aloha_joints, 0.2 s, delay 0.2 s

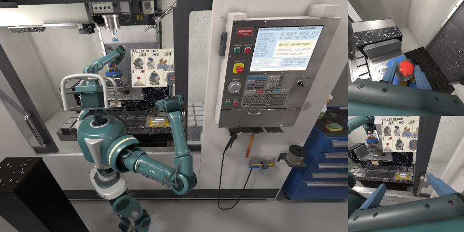R joints 104 77 -42 118 -54 72 -5, 334 -210 1453, 52 76 -40, 85 -50 17, 110. L joints -23 143 16 54 -92 100 79, 418 629 1448, -14 75 -65, 98 19 1, 44. Torso joints 492. Base. Camera -171 -826 1886, 55 63 -55, 74 -67 -3
[-0.404, 2.504, 0.281, 0.939, -1.603, 1.738, 1.383, 0.40, 1.812, 1.345, -0.734, 2.059, -0.934, 1.260, -0.095, 1.00, 0.492, 0.000, 0.000, 0.000]

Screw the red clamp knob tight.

[-0.536, 2.564, 0.275, 0.749, -1.565, 1.814, 1.411, 0.40, 1.811, 1.346, -0.734, 2.058, -0.932, 1.259, -0.097, 1.00, 0.492, 0.000, 0.000, 0.000]
